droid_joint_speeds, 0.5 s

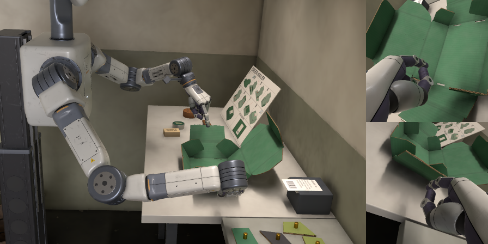R joints 35 37 -10 69 87 -93 -75, 575 -318 75, 5 24 -97, 21 95 24, 0, tips 32 78 94, 28 110 121, 5 40 64, -10 38 59, -22 38 55. L joints 44 47 -40 115 60 -76 2, 532 173 154, 6 6 -100, -70 72 0, 0, tips 32 -78 94, 29 -110 121, 5 -40 64, -10 -38 59, -22 -38 55. Torso joints 694. Base. Camera 348 -1442 745, 7 93 -35, 100 -6 5

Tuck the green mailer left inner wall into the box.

[0.00, 0.00, 0.00, 0.00, 0.00, 0.00, 0.00, 0.00, -0.031, -0.222, 0.025, -0.014, 0.038, -0.026, -0.002, 0.165, 0.095, -0.007, 0.172, 0.100, -0.017, 0.141, 0.082, 0.00, 0.00, 0.00, 0.00, 0.00, 0.00, 0.00, 1.00, 0.000, 0.000, 0.000, 0.000, 0.000, 0.000, 0.000, 0.000, 0.000, 0.000, 0.000, 0.000, 0.000, 0.000, 0.000, 0.000, 0.000, 0.000, 0.000]
